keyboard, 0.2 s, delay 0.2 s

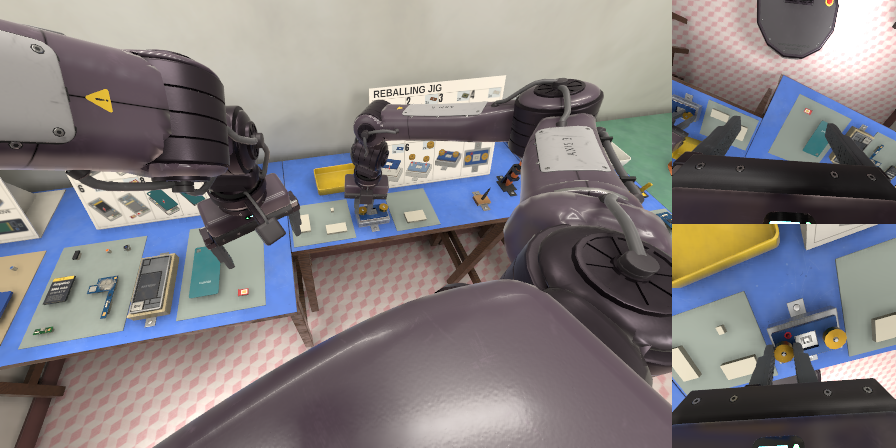R 79 614 473, 0 100 0, 100 0 -4, 23. L -122 386 225, 0 100 0, -85 0 -52, 110. Camera 664, 0 82 57, 100 0 0

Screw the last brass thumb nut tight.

R> e24 l1 x11
